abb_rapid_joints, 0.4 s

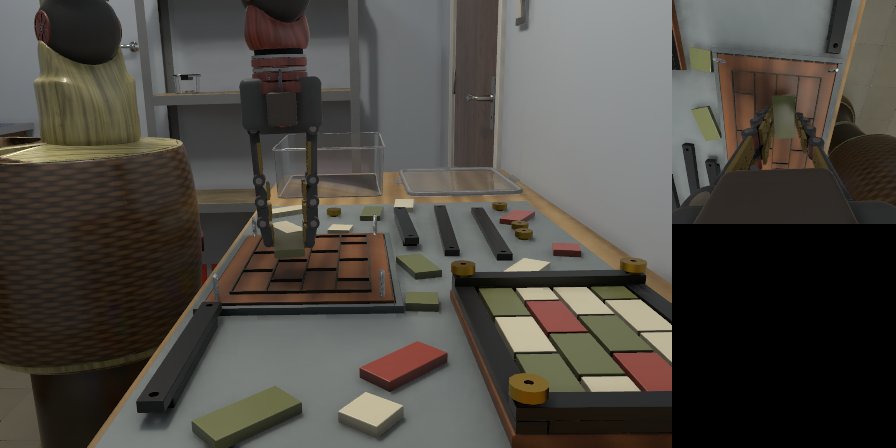R joints 59 12 32 105 0 30 42, 282 -414 84, 0 -1 -100, -98 19 -1, 35. Torso joints 255. Camera 140 -1132 268, 26 93 -24, 96 -28 -3
MoveAbsJ [58.7,12.0,32.0,105.4,-0.1,29.9,42.3], vmax, fine, tool0;
g_MoveTo 34.7;
Set_torso [255.5];

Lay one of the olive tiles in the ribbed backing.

MoveAbsJ [57.7,12.8,33.5,106.0,0.0,27.1,49.9], vmax, fine, tool0;
g_MoveTo 22.4;
